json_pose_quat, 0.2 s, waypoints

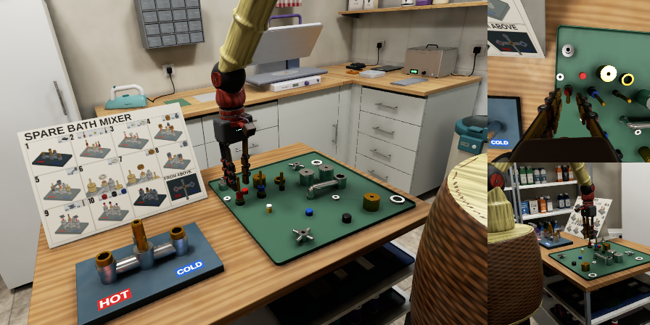R 642 165 82, -1 0 -100, 1 -100 0, 32. Base. Camera -20 533 486, 78 -46 -42, -54 -84 -7
{"arm": {"position": [0.642, 0.165, 0.082], "rotation": [0.001, 1.000, 0.004, -0.003], "gripper": 0.032}, "base": [0.000, 0.000, 0.000]}

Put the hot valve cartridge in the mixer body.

{"arm": {"position": [0.642, 0.165, 0.060], "rotation": [0.000, 1.000, 0.004, -0.001]}}
